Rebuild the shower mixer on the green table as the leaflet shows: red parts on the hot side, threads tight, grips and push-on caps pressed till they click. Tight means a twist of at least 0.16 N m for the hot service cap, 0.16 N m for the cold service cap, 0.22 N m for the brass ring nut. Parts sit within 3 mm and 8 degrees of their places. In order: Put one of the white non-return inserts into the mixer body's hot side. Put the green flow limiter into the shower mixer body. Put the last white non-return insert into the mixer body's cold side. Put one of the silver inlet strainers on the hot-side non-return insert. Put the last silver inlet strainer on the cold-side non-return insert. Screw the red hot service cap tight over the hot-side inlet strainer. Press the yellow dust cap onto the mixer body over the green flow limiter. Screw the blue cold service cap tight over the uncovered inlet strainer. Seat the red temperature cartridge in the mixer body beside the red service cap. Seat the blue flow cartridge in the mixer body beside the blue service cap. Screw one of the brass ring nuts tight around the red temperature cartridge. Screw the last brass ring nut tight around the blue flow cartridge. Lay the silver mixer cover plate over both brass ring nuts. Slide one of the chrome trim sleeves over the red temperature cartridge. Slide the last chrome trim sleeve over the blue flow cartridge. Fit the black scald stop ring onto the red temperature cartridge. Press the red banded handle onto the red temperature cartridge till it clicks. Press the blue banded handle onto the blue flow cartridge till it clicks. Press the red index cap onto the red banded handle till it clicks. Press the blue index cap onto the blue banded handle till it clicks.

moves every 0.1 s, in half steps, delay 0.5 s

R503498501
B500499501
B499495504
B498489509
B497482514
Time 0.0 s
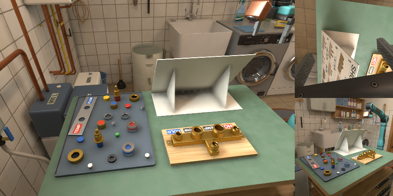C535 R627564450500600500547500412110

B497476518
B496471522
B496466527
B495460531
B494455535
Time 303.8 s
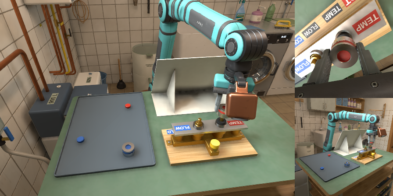C535 R567604376500600500597500475043

R499526503
R499522503
R498518501
R498518501
R498518501
R498516501
hold
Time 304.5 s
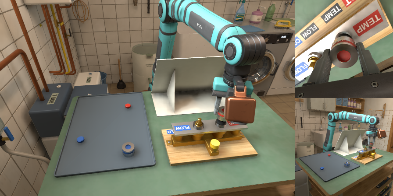C535 R567607376500600500597500475043

hold
hold
R498504501
R498496501
R498494501
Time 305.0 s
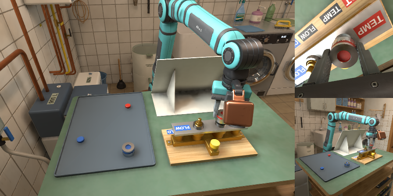C535 R567610376500600499597500475043

R498492501
hold
hold
R498494501500500500510
R498496501
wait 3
R499498503
hold
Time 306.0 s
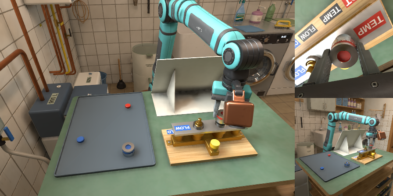C535 R567610376500600500597500475044

hold
R498474501
R496448500
R480416498
R458408495500500500505
R423438487
R395482482
R380524480
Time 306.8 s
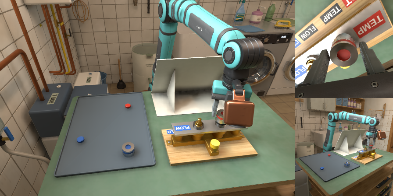C535 R567609376500600500597500475053

R375544480500498500500
R378552481
R380554480
R380554480
R380554480
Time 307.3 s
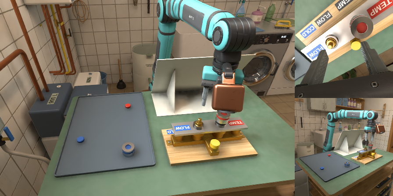C535 R554596373500600500597500475058

R380554480499498503500
R380554480
R380554480
R381554481500498500500
R382554480
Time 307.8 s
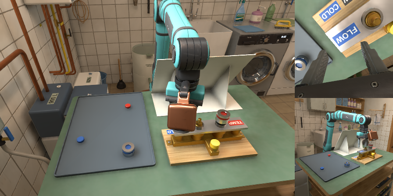C535 R529607369501600500597499476058

R387550480
R406542485
R429530490
R463516496
hold
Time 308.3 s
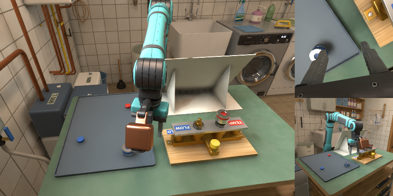C535 R500620364501600500597500477058

R498498501
hold
hold
hold
hold
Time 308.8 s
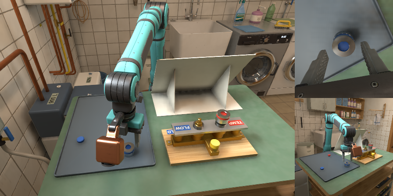C535 R483628361501600500597499478058

R504496502
R505496501
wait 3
R501510502
R501524502
R499536503
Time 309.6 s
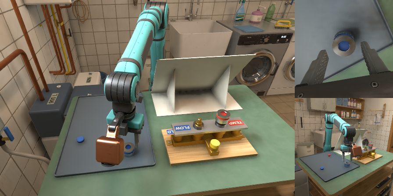C535 R483628361500600500597500478058

R499536503
R500530504
R501522502
R503512501
hold
hold
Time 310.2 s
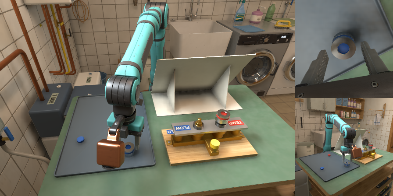C535 R483632361500600500597500478058

R502498503500500500466
hold
hold
R501498502
hold
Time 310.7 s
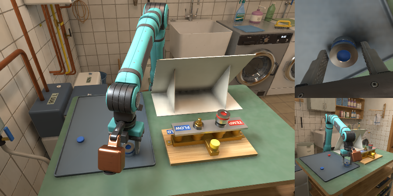C535 R483637361500600500597500478058

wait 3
R514478504
R530458508
R562436515
R588424520498498501500
R605420522
R611420524500496500500
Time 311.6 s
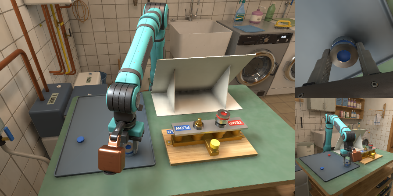C535 R483637361500600500597500478043

R611422524
R611424524502496499500
R611422524
R613422523499496498500
R613424523
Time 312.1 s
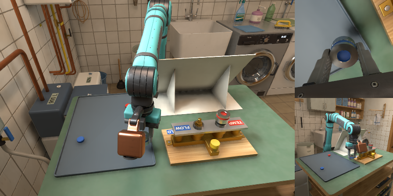C535 R499623364499600500598500478043

R614428524499496498500
R615446526
R609470525
R580506518
R545530511
